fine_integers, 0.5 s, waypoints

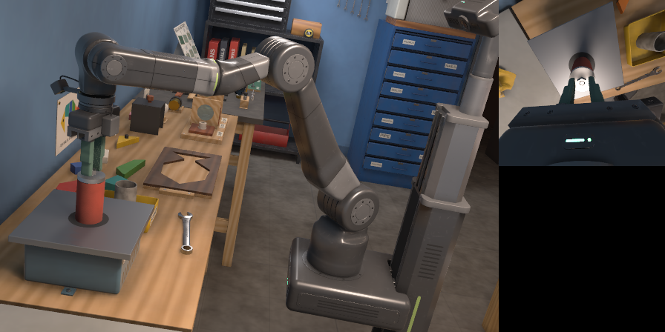R 618 309 225, 0 0 -100, -20 -98 0, 25. Base. Camera 269 1303 648, 4 -94 -34, -98 -10 16
61829,30885,22504,31221,-3172,50,2500,0,0,0

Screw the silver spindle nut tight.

61808,30879,22457,31237,-2922,29,700,3,1,0
